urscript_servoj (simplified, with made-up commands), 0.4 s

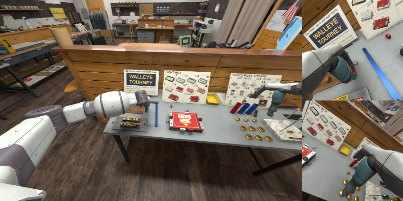R joints 25 73 -1 106 67 -72 17, 620 -560 291, 0 0 -100, 100 0 0, 119, tips 21 -14 152, 30 130 154, 6 130 155. L joints 70 41 -78 104 30 -74 73, 712 119 60, 0 0 -100, -99 -10 0, 8, tips 21 -37 153, 24 -76 154, 9 -54 83. Torso joints 551. Base. Head 7 42. Camera 135 10 688, 74 9 -67, 12 -99 0
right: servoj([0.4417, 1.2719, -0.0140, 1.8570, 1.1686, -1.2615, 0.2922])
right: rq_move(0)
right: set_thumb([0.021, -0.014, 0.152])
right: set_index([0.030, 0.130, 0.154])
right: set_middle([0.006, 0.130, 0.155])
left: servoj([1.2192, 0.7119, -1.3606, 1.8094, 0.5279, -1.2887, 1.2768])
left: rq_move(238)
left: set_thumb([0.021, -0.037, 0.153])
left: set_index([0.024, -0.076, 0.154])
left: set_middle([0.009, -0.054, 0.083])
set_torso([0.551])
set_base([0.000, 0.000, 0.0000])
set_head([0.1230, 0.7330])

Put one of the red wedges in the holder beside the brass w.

right: servoj([0.4475, 1.2715, -0.0158, 1.8551, 1.1692, -1.2627, 0.2907])
left: servoj([1.1889, 0.8709, -1.3772, 2.0343, 0.5138, -1.3004, 1.3105])
left: rq_move(255)
left: set_thumb([0.022, -0.050, 0.149])
left: set_index([0.026, -0.064, 0.151])
left: set_middle([0.009, -0.055, 0.079])
set_torso([0.550])
set_base([0.000, 0.000, 0.0001])
